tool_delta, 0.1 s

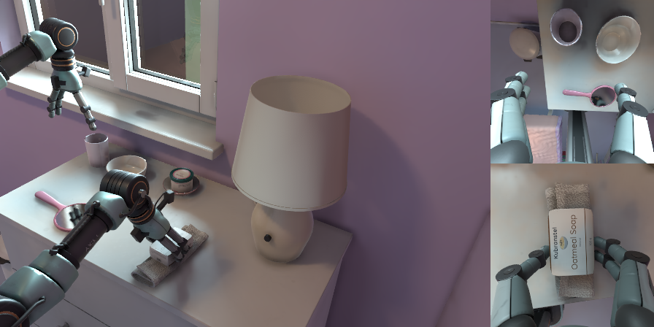R -140 689 727, 27 91 31, 84 -7 -54, 62, tips 0 -41 146, 12 38 146, -12 38 147. L -453 530 1057, 0 100 0, 87 0 -48, 126, tips 0 75 145, 12 -74 147, -12 -74 147. Camera 728, 3 52 85, 100 -6 0

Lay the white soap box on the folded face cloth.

R501501494500500500512t500492500i500508500m500509500 L500500500500500500500
